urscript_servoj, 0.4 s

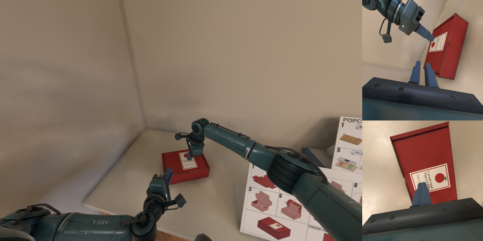R joints 72 4 -79 58 75 -78 -58, 550 35 904, 3 19 -98, 94 34 10, 0. L joints 28 42 -81 128 -43 -78 7, 424 109 944, 97 -8 -22, -23 -15 -96, 12. Torso joints 445. Base. Camera 118 13 1396, 84 13 -52, 15 -99 0
servoj([1.2505, 0.0712, -1.3824, 1.0099, 1.3093, -1.3633, -1.0208]) # right
rq_move(255) # right
servoj([0.4940, 0.7281, -1.4146, 2.2276, -0.7459, -1.3576, 0.1155]) # left
rq_move(226) # left
set_torso([0.445])
set_base([0.000, 0.000, 0.0000])

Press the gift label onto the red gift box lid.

servoj([1.2909, 0.1710, -1.3208, 1.0630, 1.3571, -1.4098, -1.0713]) # right
rq_move(162) # right
rq_move(161) # left
set_base([0.000, 0.000, -0.0001])
